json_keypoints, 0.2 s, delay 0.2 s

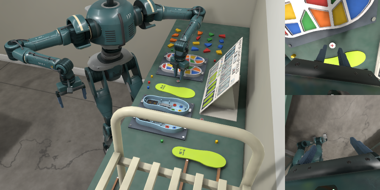R 307 -383 972, -1 0 -100, -2 -100 0, 110. L 345 259 885, 0 0 -100, 99 17 0, 36. Base. Camera 1347 -596 1850, -65 39 -65, 53 85 -2
{"right": {"points": [308.5, -383.0, 1092.3, 308.2, -317.8, 972.4, 305.9, -447.7, 972.2]}, "left": {"points": [344.5, 258.4, 1004.7, 372.2, 263.4, 884.8, 317.5, 253.8, 884.6]}, "base": [0.0, 0.0, 0.000]}

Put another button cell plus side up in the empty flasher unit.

{"right": {"points": [308.6, -382.9, 1092.4, 308.2, -317.7, 972.6, 306.0, -447.7, 972.3]}, "left": {"points": [343.3, 258.5, 975.6, 370.9, 263.4, 855.7, 316.1, 254.1, 855.6]}, "base": [0.1, -0.2, 0.000]}
